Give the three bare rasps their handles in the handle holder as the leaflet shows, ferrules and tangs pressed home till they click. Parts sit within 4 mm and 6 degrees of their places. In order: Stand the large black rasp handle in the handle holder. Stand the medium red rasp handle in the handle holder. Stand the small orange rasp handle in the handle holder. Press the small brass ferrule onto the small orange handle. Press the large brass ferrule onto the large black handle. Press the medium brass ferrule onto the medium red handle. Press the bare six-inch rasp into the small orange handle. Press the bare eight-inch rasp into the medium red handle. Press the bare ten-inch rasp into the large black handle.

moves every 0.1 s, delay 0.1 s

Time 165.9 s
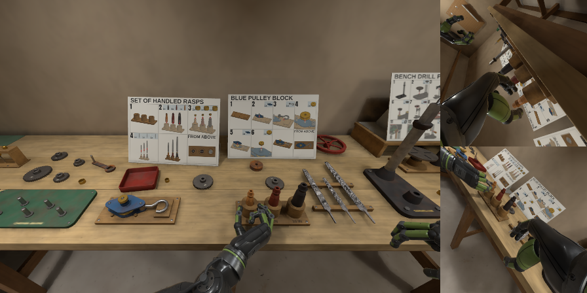C535 R605599295487597522449474582048t515516624i524578625m506579625r490541565l479539560e610613219 L519606324498500600400500498046t515484624i523422625m506422625r490460566l479461559e426627261

L453477503499499500500
L450480513498498499500
L454484517494496497500
L462489518490494494500
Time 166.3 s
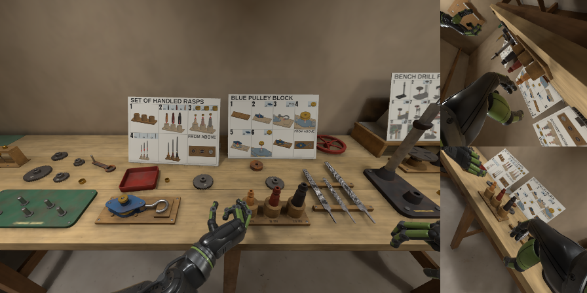C535 R605599295487597522449474582048t515516624i524578625m506579625r490541565l479539560e611613219 L501599326496503600400501496048t515485624i523421625m506422625r490460566l479461559e408618261

L469492518487493492500
L473494517486492492500
L476496516485492492500e492487511
L478498517485492492500
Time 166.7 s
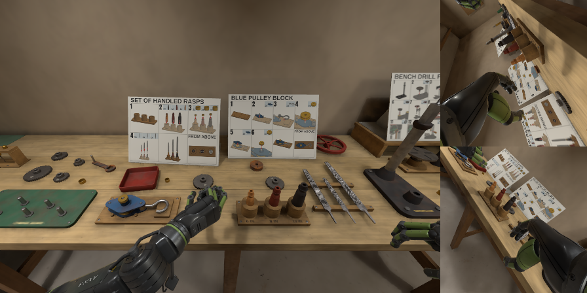C535 R605599295487597522449474582048t515516624i524578625m506579625r490541565l479539560e611613219 L488597333487523596402511484048t515485624i523421625m506422625r490460566l479461559e402612265

L478498518485492492500
L478499518485492492500
L479500518485492492500
L479501519485491492500
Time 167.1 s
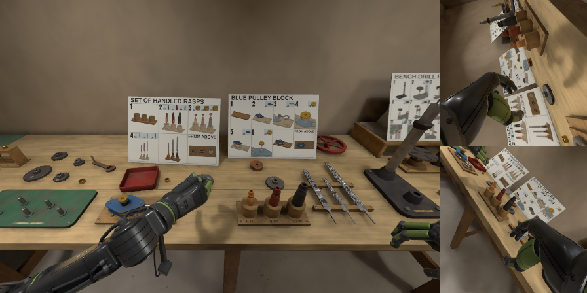C535 R605599295487597522449474582048t515516624i524578625m506579625r490541565l479539560e611613219 L478597340480546586406517469048t515485624i523421625m506422625r490460566l479461559e400607269

L479502520485492492500
L479502520485492491500
L479503520486492492500
L480505520486492492500
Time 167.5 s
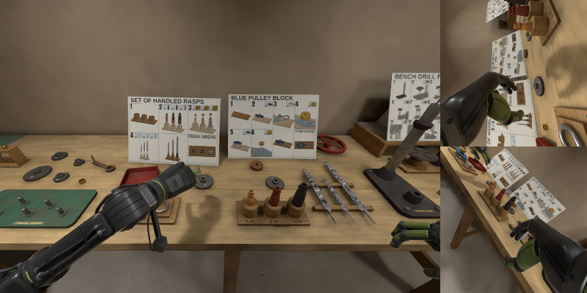C535 R605599295487597522449474582048t515516624i524578625m506579625r490541565l479539560e611613219 L469599348478567571414521454048t515485624i523421625m506422625r490460566l479461559e398603272

L481505521485492492500
L482506521485492492500
L482506521485492492500
L482508521485492492500
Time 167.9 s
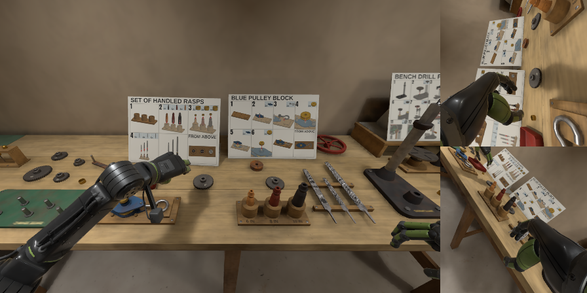C535 R605599295487597522449474582048t515516624i524578625m506579625r490541565l479539560e611613219 L461603356480583551423518439048t515485624i523421625m506422625r490460566l479461559e399600276

L483509522486492492500
L483510521486492492500
L483511521485492492500
L484512521485492491500
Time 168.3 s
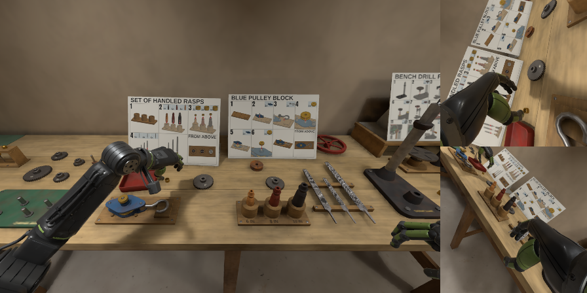C535 R606599295487597522449474582048t515516624i524578625m506579625r490541565l479539560e611613219 L453607364486595529433513427048t515485624i523421625m506422625r490460566l479461559e402597282

L486513519486492492500
L488515517487493493500
L489515514489494494500
L492512510491495495500
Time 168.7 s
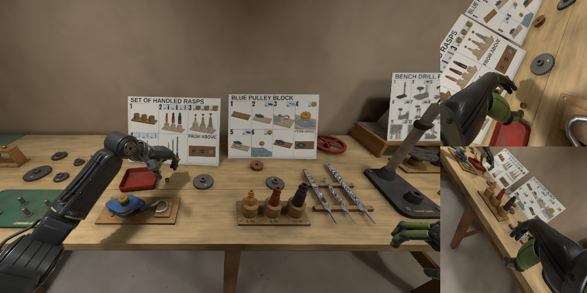C535 R606599295487597522449474582048t515516624i524578625m506579625r490541565l479539560e611613219 L448614371496600507443503418048t515485624i523421625m506422625r490460566l479461559e407595287

L495507506494496497500
hold
hold
L499499499
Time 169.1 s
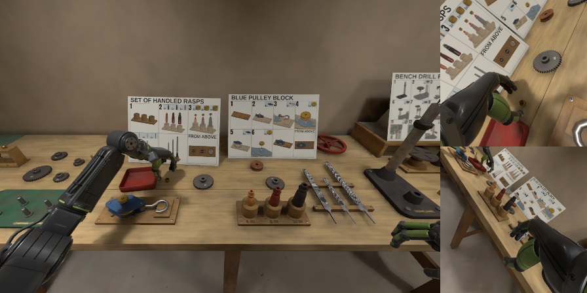C535 R605599295487597522449474582048t515516624i524578625m506579625r490541565l479539560e611613219 L447617373500600500447499416048t515485624i523421625m506422625r490460566l479461559e408595288

hold
hold
L499500500t500494500i500505500m500505500
L499502500
L499504499500500499500t500495500i500505500m500505500
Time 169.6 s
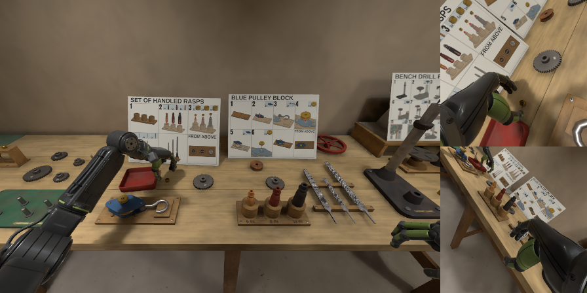C535 R606599295487597522449474582048t515516624i524578625m506579625r490541565l479539560e611613219 L446617374499600500447500415042t515482624i523424625m506424625r490460566l479461559e408595288

L498504499t500499500i500502500m500501500
L498504499t500496499i500502499m500502499r500500499
L499505499t500498500i500503500m500502500r499500500
L499505499t500495499m500503499r500500499
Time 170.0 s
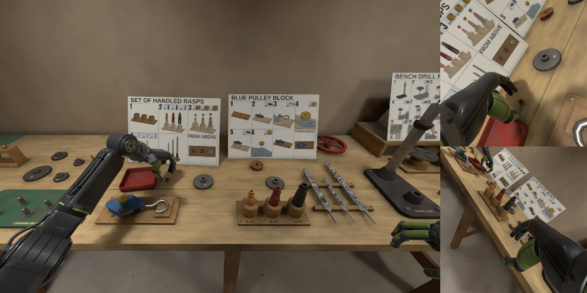C535 R606599295487597522449474582048t515516624i524578625m506579625r490541565l479539560e611613219 L446620373500600500447500415033t515477624i523428625m506428625r490460566l479461559e408596287

L499505499t501490498i500505500m500506499r500500497l500500497
L499505499t500498500i500501500m500501500r500499500l501500500
L499505500t500504501i500499500m500499501r500500501l500500501
L499504500r500500502
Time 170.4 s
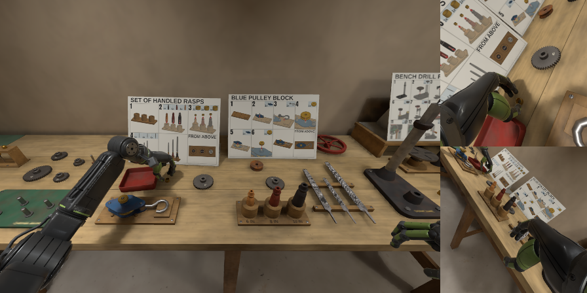C535 R606599295487597522449474582048t515516624i524578625m506579625r490541565l479539560e611613219 L446622373500600500447500415027t515473624i523431625m506431625r490460565l479461559e408597287

L499503499
L499503499
L499503499
L500503500
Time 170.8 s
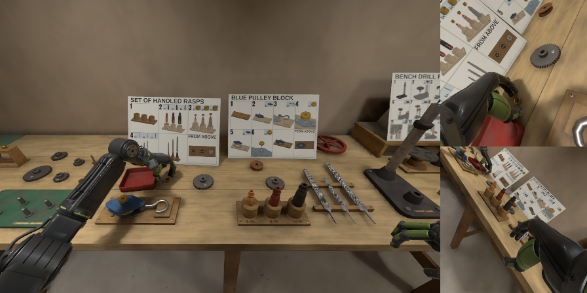C535 R606599295487597522449474582048t515516624i524578625m506579625r490541565l479539560e611613219 L446624373500600500447500415031t515477624i523430625m506430625r490460566l478461560e408598286

L500502500
L500502499
L499503499
L499503500
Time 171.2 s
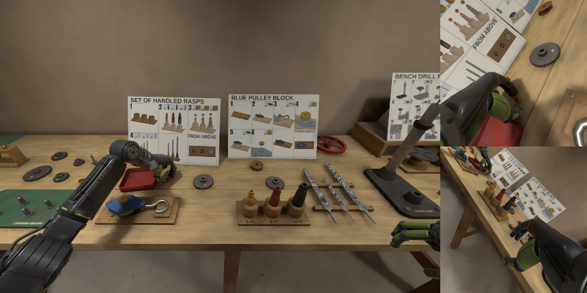C535 R606599295487597522449474582048t515516624i524578625m506579625r490541565l479539560e611613219 L446626373500600500446500416031t515477624i523430625m506430625r490460566l478461560e409598286

L499503500
L499499499
Lt499500500
hold
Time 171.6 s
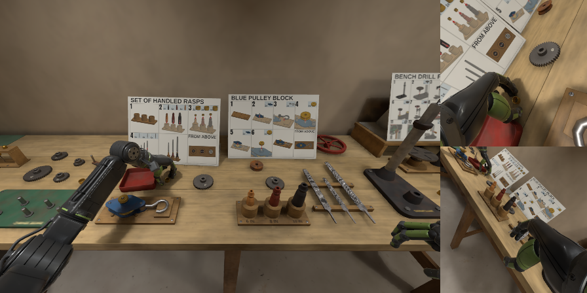C535 R605599295487597522449474582048t515516624i524578625m506579625r490541565l479539560e611613219 L446626373500600500447500416032t515477624i523430625m506430625r490460566l478461560e408598286

hold
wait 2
L500499501
L501498501t500495500i500504500m500505500
L501498501
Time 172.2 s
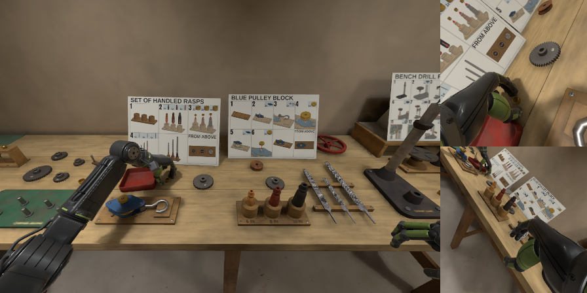C535 R606599295487597522449474582048t515516624i524578625m506579625r490541565l479539560e611613219 L446625374500600500447500415030t515476624i523431625m506431625r490460566l478461560e409598286

Li500504500m500505500
Lt500496500i500504500m500505500
Lt500496500i500504500m500505500
Lt500496500i500504500m500505500
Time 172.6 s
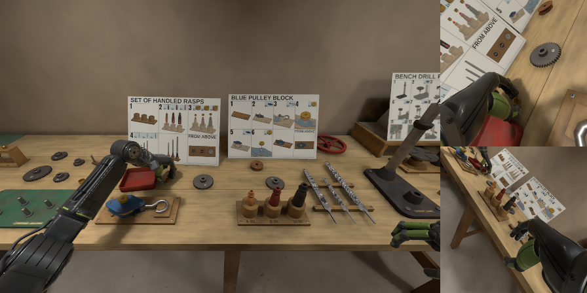C535 R606599295487597522449474582048t515516624i524578625m506579625r490541565l479539560e611613219 L446625374500600500447500415018t515470624i523436625m506438625r490460566l478461560e409598286

Lt500496500i500505500m500505500
Lt500496500i500505500m500505500
Lt500501500i500505500m500500499
Lt500497499i500501500m500502499
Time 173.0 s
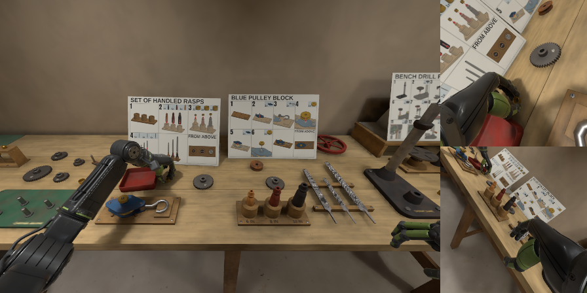C535 R606599295487597522449474582048t515516624i524578625m506579625r490541565l479539560e611613219 L446625374500600500447500415013t515470625i524441626m506441625r490460566l478461560e409598286

Lt501489497i499503499m500505498r500500498l501500499
Lt501485496i499504498m500507498r500500497l501500497
Lt501487496r500500497
L499498499i499506497m500507497r500500497l501500497
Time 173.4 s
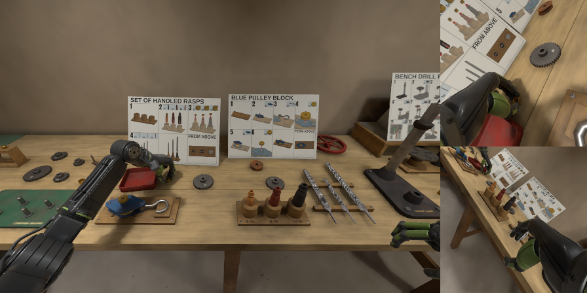C535 R606599295487597522449474582048t515516624i524578625m506579625r490541565l479539560e611613219 L446625374500600500447500415010t515467624i524441625m506442626r490460563l479461557e409598286

L499488499r500500497
L499476500r500500497l501500498
L496465502i499506499r500500497l500500498
L496459502
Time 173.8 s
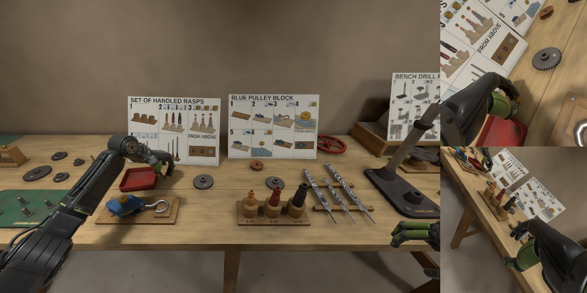C535 R606599295487597522449474582048t515516624i524578625m506579625r490541565l479539560e611613219 L446616374500600500447500415010t515467624i524441625m507442626r490460560l479461554e408594289

L506458497r500499497l500500498
L520461490
L533468483
L540476479t501487497r499499499l500499499
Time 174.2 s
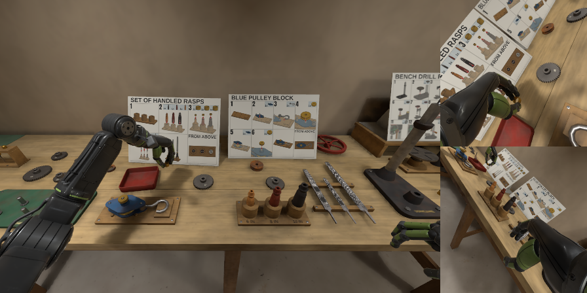C535 R606599295487597522449474582048t515516624i524578625m506579625r490541565l479539560e611613219 L456599370500600500447500415010t515467624i524441626m507442626r490459557l479461552e410589293

L543482478t501486495i499507497m499508496
L543485478t501484495i499508497m499509496r500499499l500499499
L543487477t502483494r500498499l500499499
L544488477i498508497
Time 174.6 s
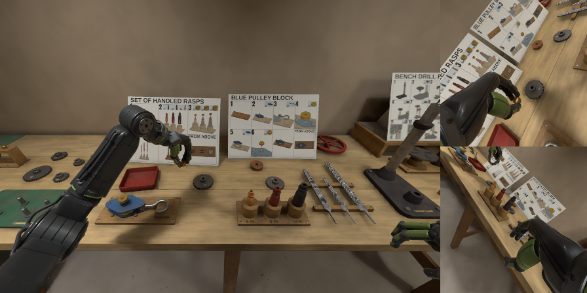C535 R605599295487597522449474582048t515516624i524578625m506579625r490541565l479539560e611613219 L475593360500600500447500415009t515466624i524441625m506443625r490458556l478459551e417589297

L545489477
L545491476500501500500
L544493476
L544494477t501486496i499507498m500507497l500499500e525491510
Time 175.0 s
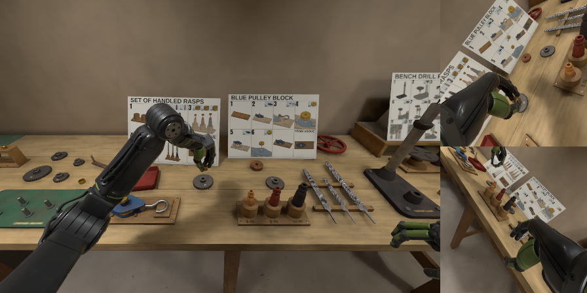C535 R605599295487597522449474582048t515516624i524578625m506579625r490541565l479539560e611613219 L493590352500600500446500416009t516466624i524441625m506443625r490457556l478459551e428588301

L545495477t500488496m500506497e517482511
L545496476t500489497i499506498e513474512
L542500477t501488496e513472511
L539503479t501486496i498507498m500507497e515480508
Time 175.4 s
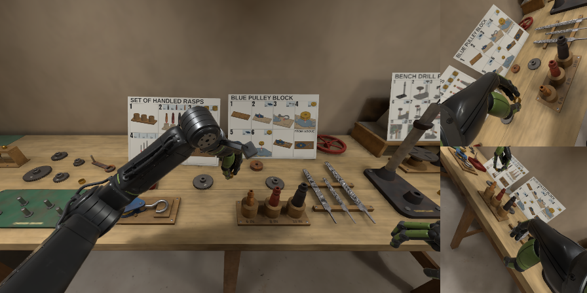C535 R605599295487597522449474582048t515516624i524578625m506579625r490541565l479539560e610613219 L515589341499600500446500416010t515467624i524441625m506443625r490457556l478458551e435578306

L531505483t501484495i498508497m500508497e519490505
L522506488t501486495i498507497m500507497
L511504493t501488497i499506498
Lm499506497
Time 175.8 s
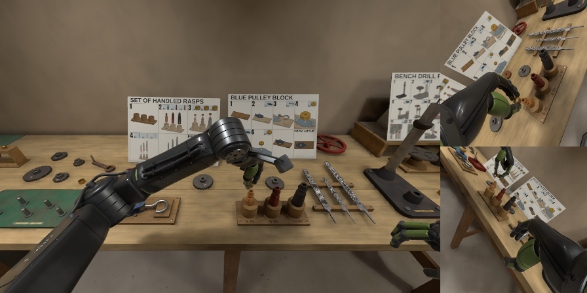C535 R605599295487597522449474582048t515516624i524578625m506579625r490541565l479539560e610613219 L523591337500600500446500416010t515467624i524441625m507442626r490457556l478458551e441576308

hold
L499499500t501488496
hold
hold
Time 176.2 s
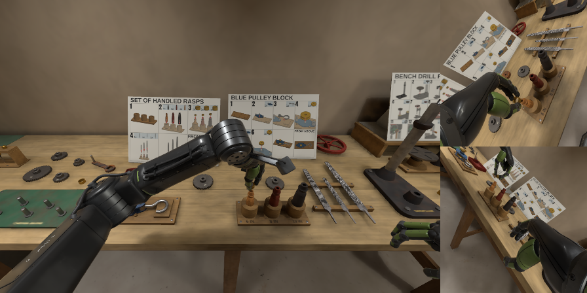C535 R605599295487597522449474582048t515516624i524578625m506579625r490541565l479539560e610613219 L524592337500600500446500416010t515467624i524441625m506443625r490457556l478458551e441576308

hold
L500501498504500501500
L501503496507500502500
L502505495509500504500
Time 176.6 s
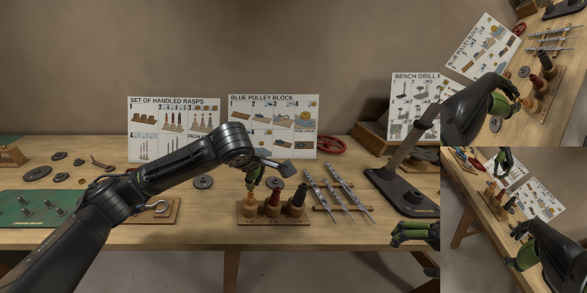C535 R605599295487597522449474582048t515516624i524578625m506579625r490541565l479539560e610613219 L524592337498600505446503416010t515467624i524441625m506443625r490457556l478458551e441576308

L503507494510499504500
L503506495509499504500
L502504496507500503500
L500501498
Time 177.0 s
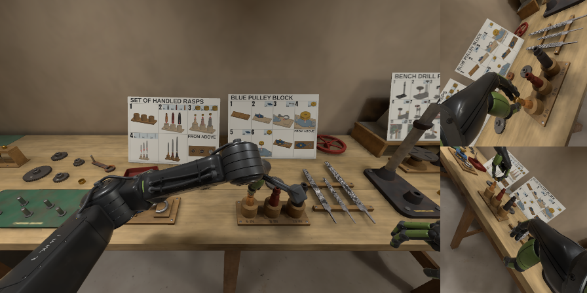C535 R605599295487597522449474582048t515516624i524578625m506579625r490541565l479539560e610613219 L525595335492598518446511417010t515467624i524441625m506443625r490457556l478458551e443576308

hold
L498500500501500500500
hold
hold
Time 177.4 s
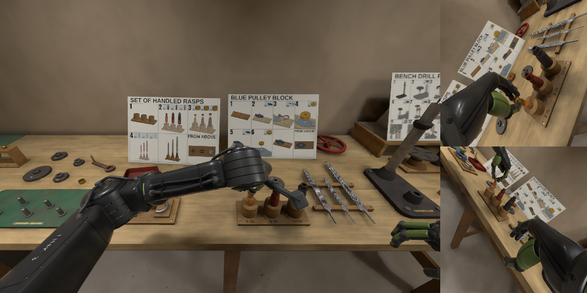C535 R605599295487597522449474582048t515516624i524578625m506579625r490541565l479539560e610613219 L525595335492598520446512417010t515467624i524441625m506443625r490457556l478458551e443577308

hold
L499500500
L499501501
L498502501
L498502501
L498502502
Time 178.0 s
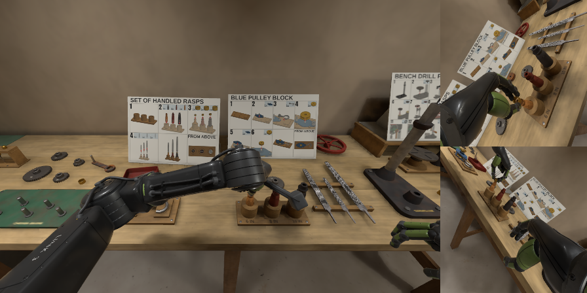C535 R605599295487597522449474582048t515516624i524578625m506579625r490541565l479539560e610613219 L525596336492598519446512417010t515467624i524441625m506443625r490457556l478458551e442577307

L498502502501500500500
L498501502
L498501501
L498501502
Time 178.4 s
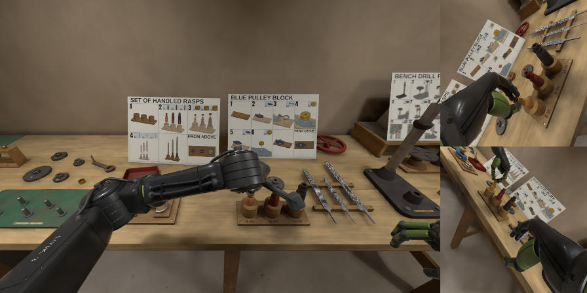C535 R605599295487597522449474582048t515516624i524578625m506579625r490541565l479539560e610613219 L524598337492598520446513417010t515467624i524441625m506443625r490457556l478458551e442578307

L499501502
L499501502497500499500t500488497i498507498m500505498
L498501502493500498500
L498501502491500497500
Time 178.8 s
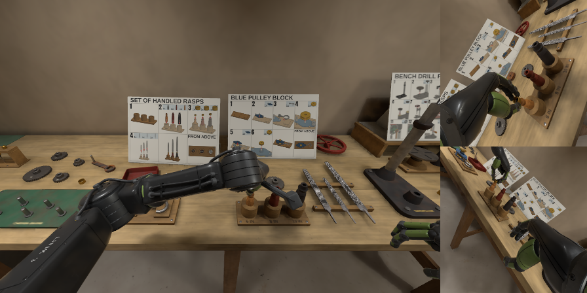C535 R605599295487597522449474582048t515516624i524578625m506579625r490541565l479539560e610613219 L524598338493599515446509416010t515467624i523441626m506442626r490457556l478458551e441579307

L498501502491500496500
L498502501492500496500
L498502501493500497500
L499502500495500498500
